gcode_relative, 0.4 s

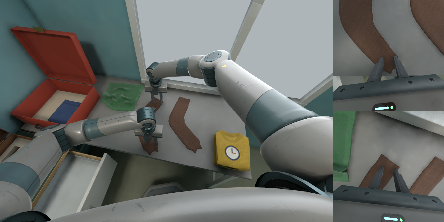R 706 -28 214, 0 0 -100, -21 -98 0, 37. L 428 32 215, 0 0 -100, -21 -98 0, 37. Base. Head -8 55. Camera 128 -9 938, 56 -8 -82, -14 -99 0

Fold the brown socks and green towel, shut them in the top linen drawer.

T1 G91 G1 X0.1 Y0.3 Z-5.9 A0.0 B0.0 C0.0 S27.1
T2 G91 G1 X0.5 Y0.2 Z-4.9 A0.0 B0.0 C0.0 S26.8
